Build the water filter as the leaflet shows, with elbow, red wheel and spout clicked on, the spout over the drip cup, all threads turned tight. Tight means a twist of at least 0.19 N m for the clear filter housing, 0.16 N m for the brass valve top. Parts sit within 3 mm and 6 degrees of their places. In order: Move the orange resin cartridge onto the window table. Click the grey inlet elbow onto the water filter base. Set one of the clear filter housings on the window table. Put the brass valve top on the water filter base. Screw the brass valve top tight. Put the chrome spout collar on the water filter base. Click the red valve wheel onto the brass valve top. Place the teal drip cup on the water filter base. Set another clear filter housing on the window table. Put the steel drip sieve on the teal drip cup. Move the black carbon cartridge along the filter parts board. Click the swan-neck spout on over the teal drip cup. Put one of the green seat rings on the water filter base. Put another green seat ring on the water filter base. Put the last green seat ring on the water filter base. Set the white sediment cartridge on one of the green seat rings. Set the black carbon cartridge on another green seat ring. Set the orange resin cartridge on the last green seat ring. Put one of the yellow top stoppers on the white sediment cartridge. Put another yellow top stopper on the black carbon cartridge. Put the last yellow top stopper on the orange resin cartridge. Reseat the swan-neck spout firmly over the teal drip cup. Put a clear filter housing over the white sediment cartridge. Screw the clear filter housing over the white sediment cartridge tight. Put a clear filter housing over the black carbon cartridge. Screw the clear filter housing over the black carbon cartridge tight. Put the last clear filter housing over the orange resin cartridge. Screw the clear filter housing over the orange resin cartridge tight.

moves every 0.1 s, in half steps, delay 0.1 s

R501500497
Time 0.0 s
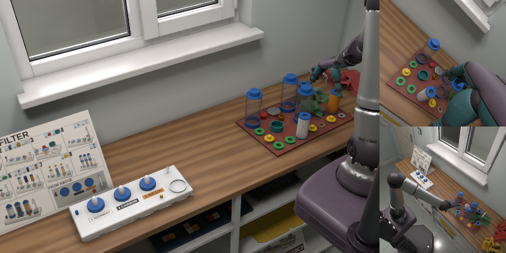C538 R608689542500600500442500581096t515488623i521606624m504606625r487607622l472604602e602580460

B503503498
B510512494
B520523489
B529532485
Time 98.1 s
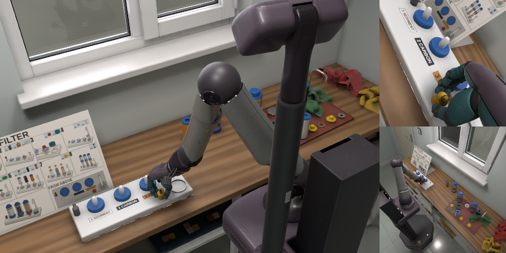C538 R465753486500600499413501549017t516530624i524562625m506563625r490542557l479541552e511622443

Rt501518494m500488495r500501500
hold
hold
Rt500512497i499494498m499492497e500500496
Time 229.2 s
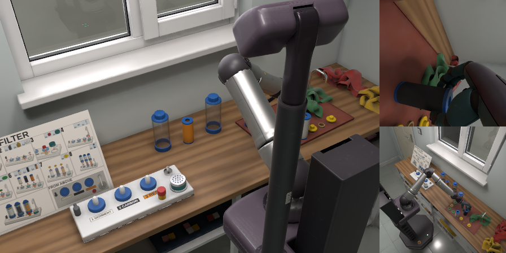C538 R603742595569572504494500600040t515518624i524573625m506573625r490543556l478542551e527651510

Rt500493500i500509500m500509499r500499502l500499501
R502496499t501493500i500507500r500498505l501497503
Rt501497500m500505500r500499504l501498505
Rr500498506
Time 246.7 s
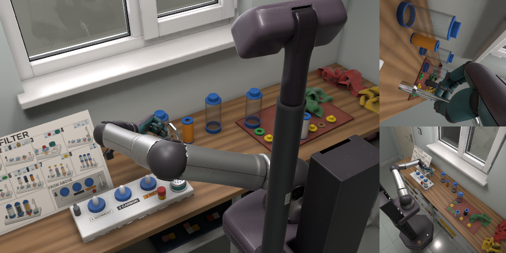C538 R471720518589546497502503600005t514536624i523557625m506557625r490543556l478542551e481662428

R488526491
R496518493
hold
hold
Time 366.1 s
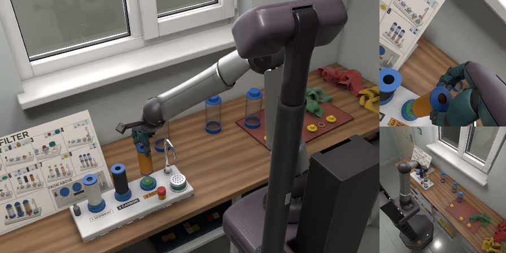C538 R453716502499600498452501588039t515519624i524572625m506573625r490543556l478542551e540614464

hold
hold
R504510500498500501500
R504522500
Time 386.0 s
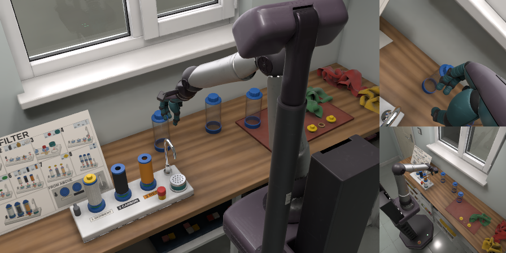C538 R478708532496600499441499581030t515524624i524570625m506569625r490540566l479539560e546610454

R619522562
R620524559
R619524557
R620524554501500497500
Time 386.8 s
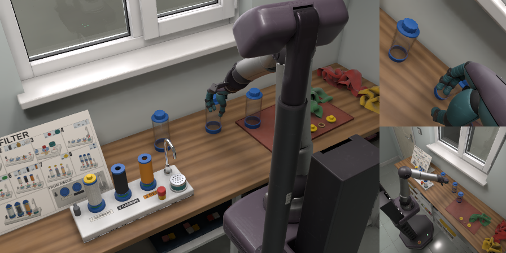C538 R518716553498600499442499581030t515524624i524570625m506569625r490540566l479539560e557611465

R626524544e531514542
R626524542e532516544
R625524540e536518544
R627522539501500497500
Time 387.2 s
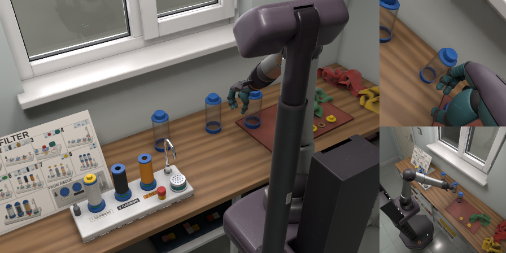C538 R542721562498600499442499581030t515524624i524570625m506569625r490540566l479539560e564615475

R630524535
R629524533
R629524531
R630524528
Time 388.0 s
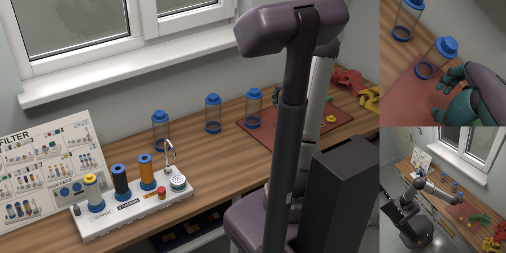C538 R584729574499600499442500581030t515524624i524570625m506569625r490540566l479539560e580624488

R624530518
R611532514
R593538510
R569538505
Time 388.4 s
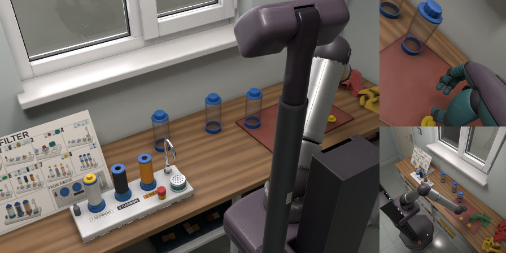C538 R605735578500600499441500581030t515524624i524570625m506569625r490540566l479539560e590632494

R545534502
R525524500
R511512499
hold
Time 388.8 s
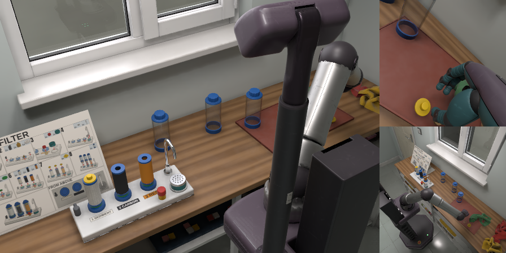C538 R615741579500600499441500581030t515524624i524570625m506569625r490540566l479539560e596638498

hold
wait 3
R498498497
R495498496
hold
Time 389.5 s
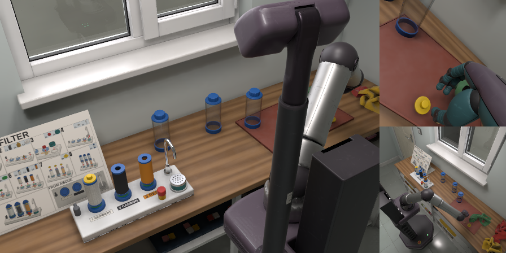C538 R616741579500600500442500581030t515524624i524570625m506569625r490540566l479539560e597639498

hold
hold
R498510497
R498524497502500499500
R498542497e508518514
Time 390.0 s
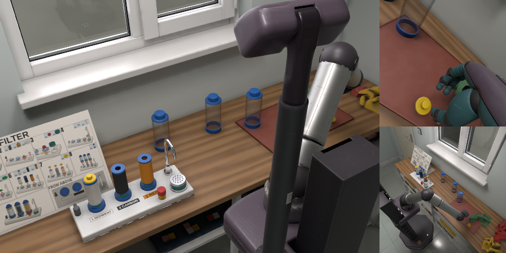C538 R615742579500600500442500581030t515524624i524570625m506569625r490540566l479539560e597638498

R501552497
R499554498
R499550498
R498540497
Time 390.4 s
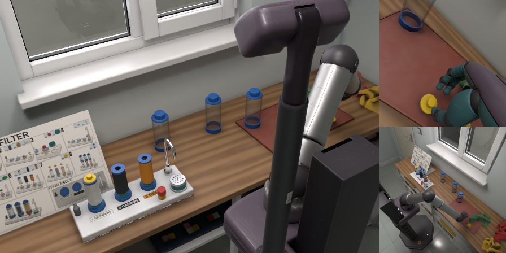C538 R615750578500600500441500581030t515524624i524570625m506569625r490540566l479539560e599642500

R498530497
hold
R499506498
hold
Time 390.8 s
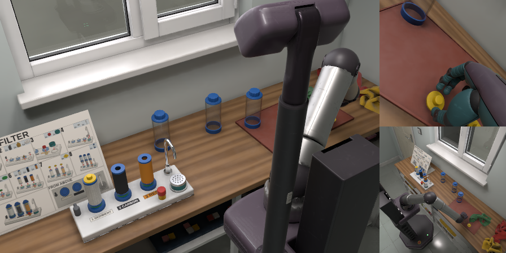C538 R615756578500600500442500581030t515524624i524570625m506569625r490540566l479539560e601645502

hold
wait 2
Rt500504500i500495500m500496500
hold
Ri500495500m500496500
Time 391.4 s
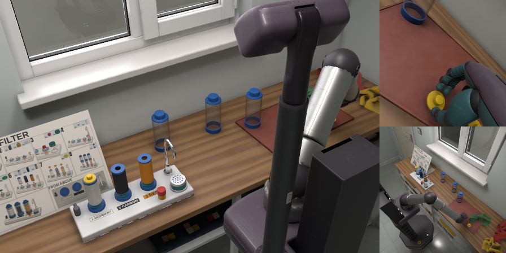C538 R615756579500600500442500581029t515525624i524569625m506569625r490540566l479539560e601646502

Rt500503500i500495500m500496500
Rt500503500i500495500m500496500
Ri500495500m500496500
Rt500503500i500495500m500496500
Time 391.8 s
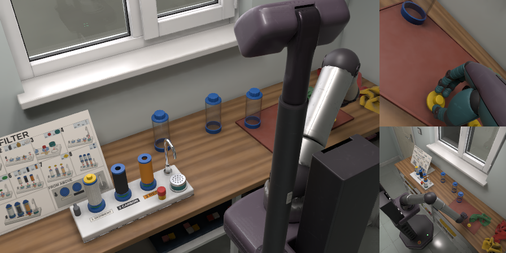C538 R615756579500600500442500581018t515529624i524562625m506563625r490540566l479539560e601646502

Rt500503500i500495500m501496500
Rt500503500i500495500m501496500
Rt500499500i499499500m500495500
Rt500502499i499498499m500499499
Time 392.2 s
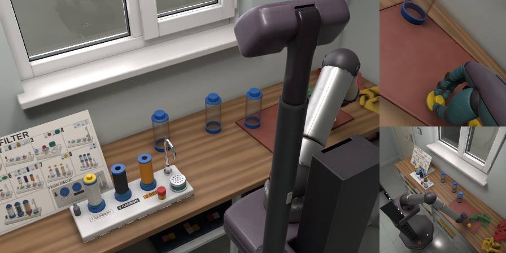C538 R615756579500600500442500581012t515531624i525557626m507559625r490540566l479539560e601646502

Rt501507498i499497498m499499498r500500499l500500499
Rt501512497i499495498m500498498r500500497l500500497
Rt501509498i499496499m500498499
Rr500500497
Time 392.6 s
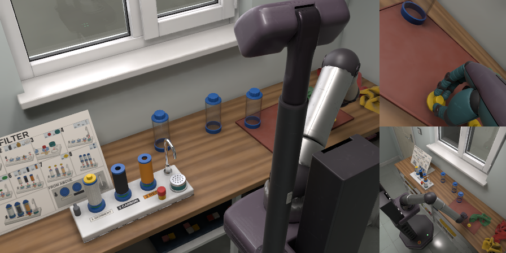C538 R615756579500600500442500581010t515532624i524556625m506558624r490540565l479540559e601646502

Rm500497499r500500497l501500498
Ri499495498l501501498
Rm500496499r500500497l501501498
Rr500500497l500500498
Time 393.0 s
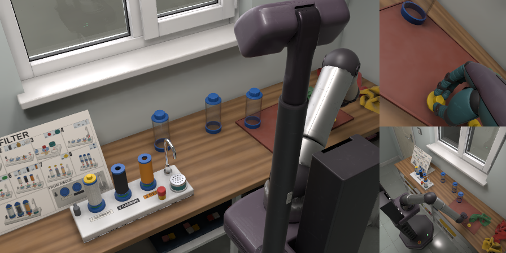C538 R615756579500600500442500581010t515532624i524556625m507559625r490540561l479540555e601646502

Rt501508498l500500498
R498494497r500501497l500500498
R498478497l500501498
R498456497t501509497m499496498
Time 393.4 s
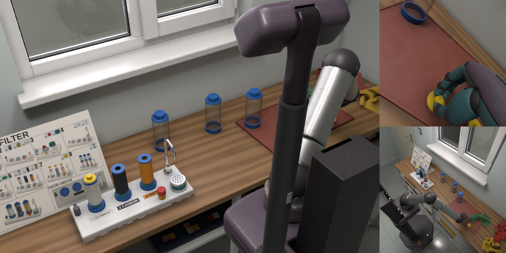C538 R615756578500600500442500581010t515532624i524556625m507558625r491540558l479540553e600645502

R495432498r499501499l500501499
R487416498
R463416495i499495498r499502499l500501499
R438422491t501510497
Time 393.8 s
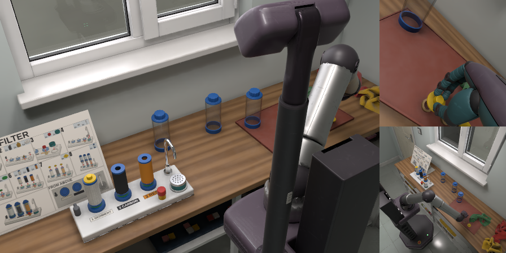C538 R614745578500600500442500581010t515532624i524556625m506558625r490541556l478542551e596638498

R409432489
R389436486
R378438483
R375440481
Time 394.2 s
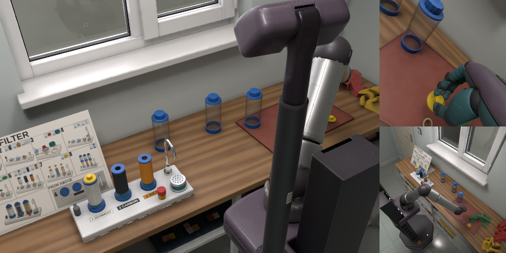C538 R601735577500600500441500581010t515533624i524556625m506558625r490543556l478542551e588630493

R375440478
R376442475
R375448474
R373456470498500501500
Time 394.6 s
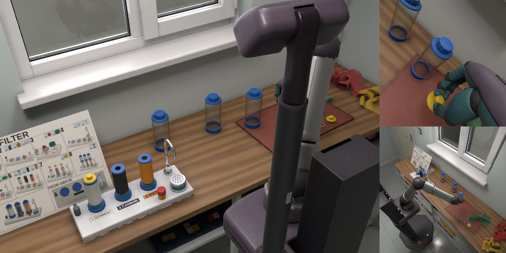C538 R579724574500600500442500581010t515533624i524556625m506558625r490543556l478542551e577621485

R373464466
R372468464
R374470463
R375470460
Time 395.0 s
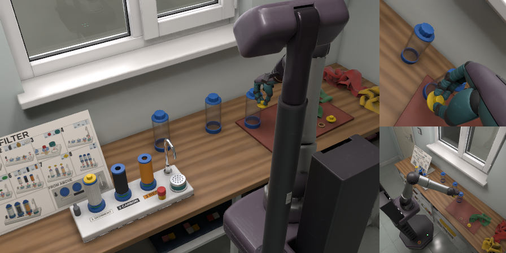C538 R558718568500600500442500581010t515533624i524556625m506558625r490543556l478542551e568615477

R377472456
R378472454
R379472451
R380470450
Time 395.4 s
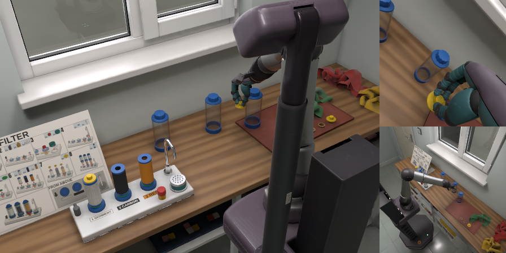C538 R536713561500600500442500581010t515533624i524556625m506558625r490543556l478542551e561612468

R381470447
R382470445t500510498m500496498
R384472441
R386472440
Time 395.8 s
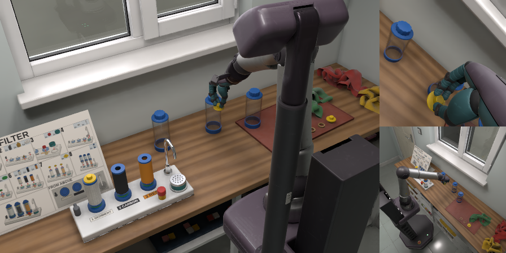C538 R515708553500600500442501581010t515533624i524556625m506558625r490543556l478542551e556610461

R387472437
R388470434
R388470432499500503500
R390472431
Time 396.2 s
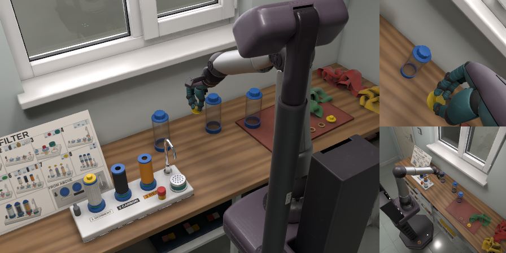C538 R495704542500600500441500581009t514533624i524556625m506558625r490543556l478542551e553609455

R393474427
R392476425
R393484420
R392490418
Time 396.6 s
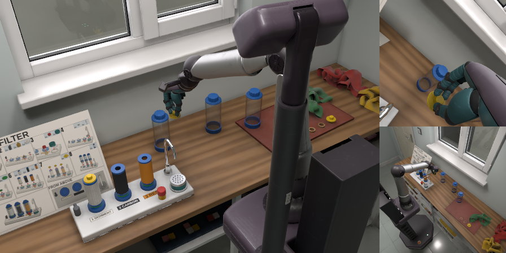C538 R476699530500600499441500581009t514533624i524556625m506558625r490543556l478542551e551609452

R395498414
R397502413
R399506410
R401510409
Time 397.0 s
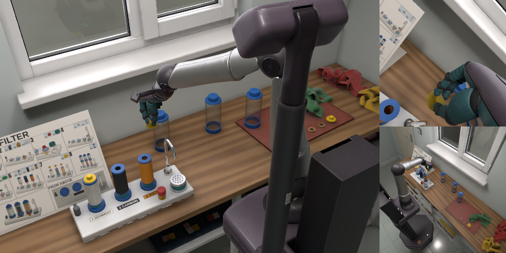C538 R458699515499600499441500581009t514533624i524556625m506558625r490543556l478542551e545610452

R405512409
R412514412
R424518421
R439526436
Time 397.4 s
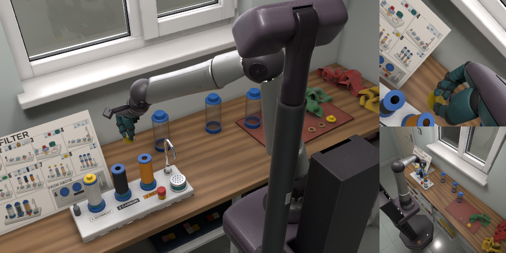C538 R441701500499600499442500581009t514533624i524556625m506558625r490543556l478542551e536612451

R459542456
R478554473
R492554486
R499544494
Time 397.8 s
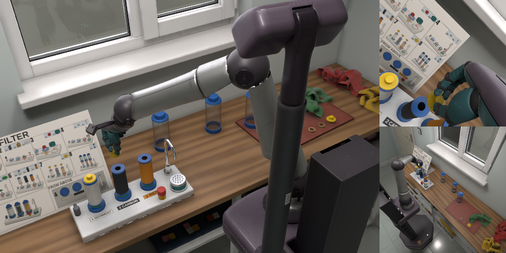C538 R432707491499600499441500581009t514533624i524556625m506558625r490543556l478542551e527615450

R503526498
hold
hold
hold
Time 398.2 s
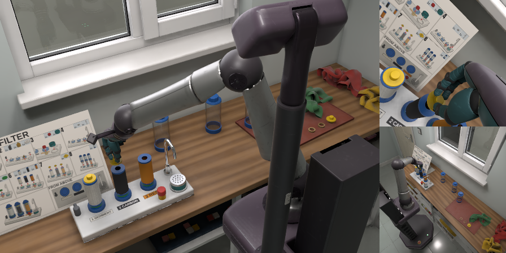C538 R431713490499600499441500581009t514533624i524556625m506558625r490543556l478542551e524616450

hold
hold
hold
R505498502
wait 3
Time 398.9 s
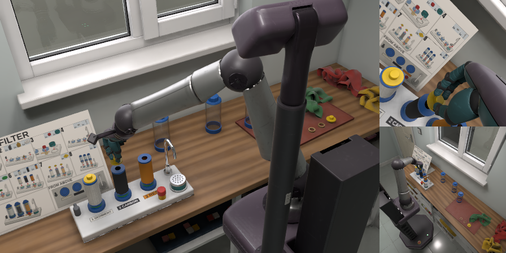C538 R432713490499600499441500581009t514533624i524556625m506558625r490543556l478542551e525616450

Rt502510497i499495499m500495498
hold
hold
R503508498
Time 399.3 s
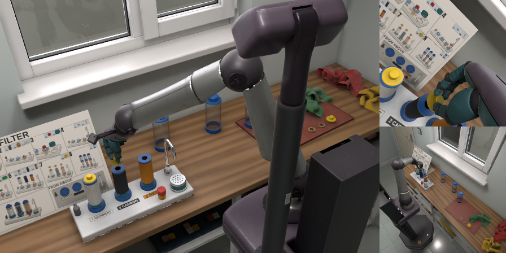C538 R432713490499600499441500581009t515533624i524557626m506558625r490543556l478542551e525616450

R503518496499500503500
R503526496
R503530498
R503528498
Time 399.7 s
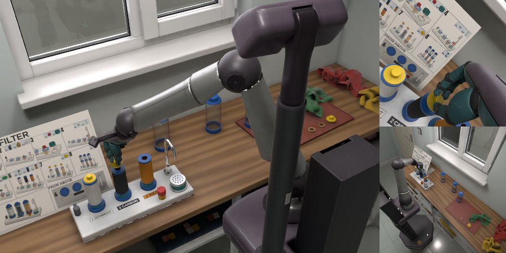C538 R432717490498600499441500581009t515533624i524557626m506558625r490543556l478542551e523617450

R503522498
R502514499
hold
hold
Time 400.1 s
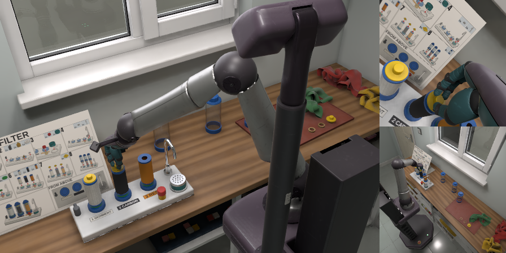C538 R432721490498600499441500581009t515533624i524557626m506558625r490543556l478542551e521618450

hold
R504498500t501508498i499496499m500496499
R503496498t500503499i500499499m500499499
Rt500499500i500501500m500501500
Rt500497500i500503500m500503500
Rt500495500i500505500m500505500
Rt500491500i501512499m500509500r500498504l501498503
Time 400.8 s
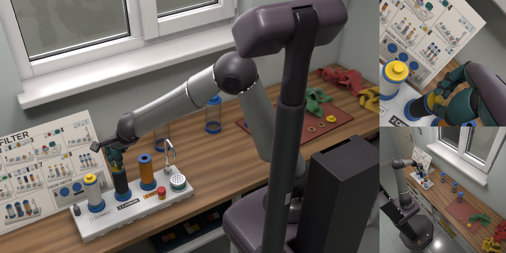C538 R432720490498600499441500581014t515531624i524559626m506561625r490543556l478542551e521618450

R503498501t500495500i499510500m500507500r500499504l500499503
Rt500498500i499506500m500504500r500498507l500499504
R503494501t501500500i499502500m500502500l500499502
R506478503r500500504l501497504
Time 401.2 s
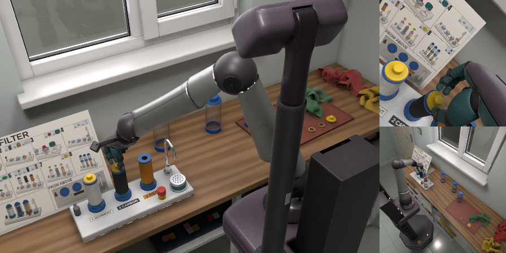C538 R432720490498600499441500581029t515525624i524569625m506568625r490540562l478541555e521618450

R512458509r500500502l501498503
R525444520r500500502l501499503
R540442535500502500500r500500502
R563452556
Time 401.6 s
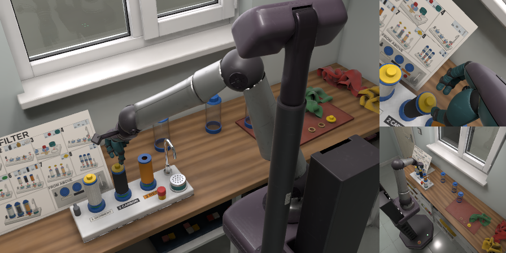C538 R434714492498600499441500581030t515524624i524569625m506569625r490540565l479538558e525616450

R582464573l500501501
R595476584500502500500
R602482588
R604486588500502500500
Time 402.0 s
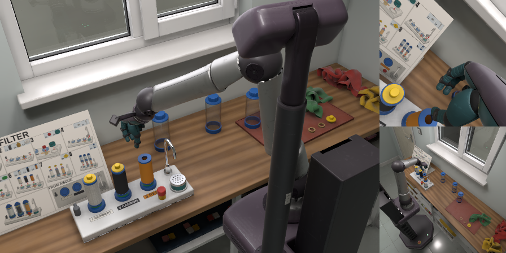C538 R447708505498600499443500582030t515524624i524569625m506569625r490541566l479539559e535612452

R606490587
R607494585500502500500
R608498582500502500500
R609500581
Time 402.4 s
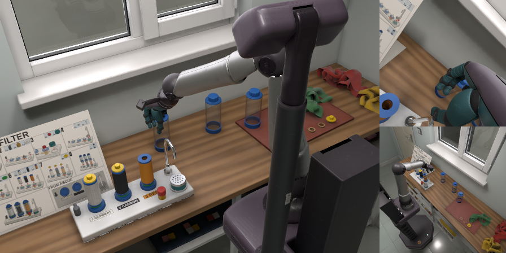C538 R467707522498600499443500582030t515524624i524569625m506569625r490541566l478539559e546610454

R610504578500502500500
R612508577502504499500
R612512573
R613512572
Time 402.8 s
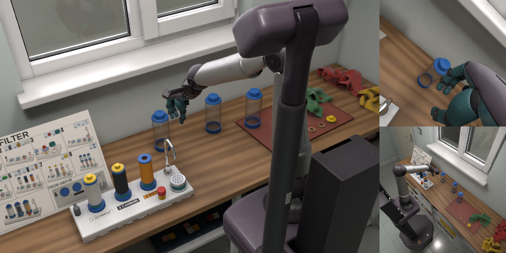C538 R483708534498600499445500583030t515524624i524569625m506569625r490541566l478539559e550610455

R614512569500502500500
R614512569
R615512566500502500500
R616512564
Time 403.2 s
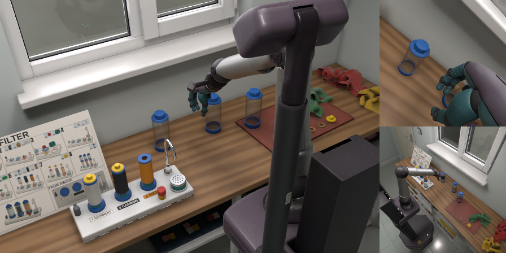C538 R502710546498600499446500584030t515524624i524569625m506569625r490541566l478539559e554610459

R618512563502502499500
R618512560
R619512557502502499500
R620512554
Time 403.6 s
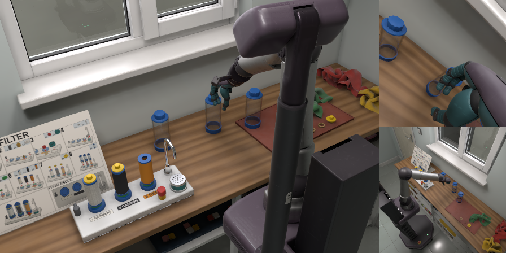C538 R525713559499600499447500585030t515524624i524569625m506569625r490541566l478539559e561612467

R622512553500502500500
R622514551e534516541
R621512549500502500500e536518540
R622512546502502499500
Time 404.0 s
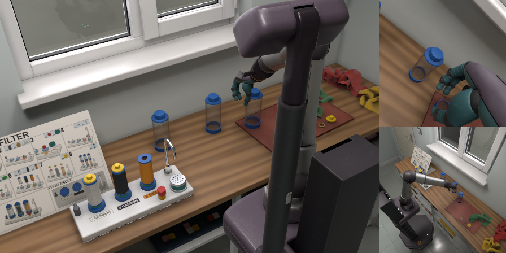C538 R543715567498600499448500585030t515524624i524569625m506569625r490541566l478539559e566614472

R624512545
R625514543502504499500
R625514543
R625514540
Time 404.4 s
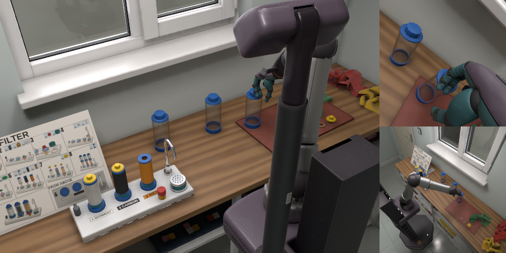C538 R566717576499600500449500586030t515524624i524569625m506569625r490541566l478539559e576619481

R628514536499502498500
R629514533
R628514532500502500500
R628514529502502499500
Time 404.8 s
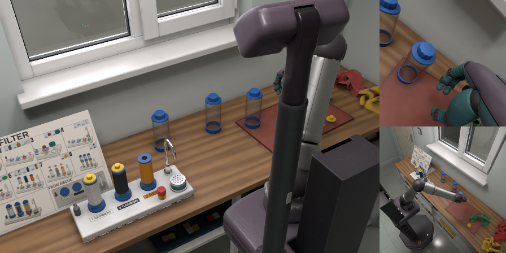C538 R586720582499600499450501586030t515524624i524569625m506569625r490541566l478539559e582623486

R630514528
R631514525502504499500
R631516525
R631522521
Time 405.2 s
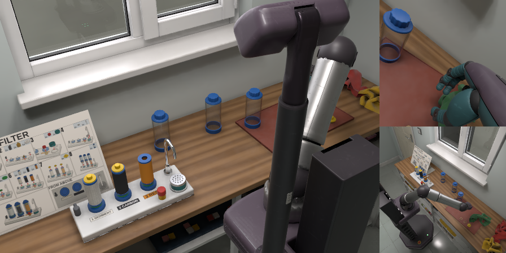C538 R608722588499600500451500587030t515524624i524569625m506569625r490541566l478539559e593631492

R628528520500502500500
R616544515
R598558512
R573568507502502499500
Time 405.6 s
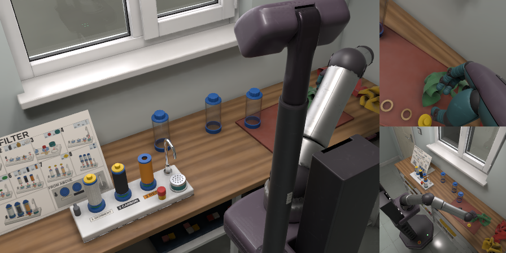C538 R631730592499600499452500588030t515524624i524569625m506569625r490541566l478539559e606647499

R550566504
R529554502
R516538500
R508522498
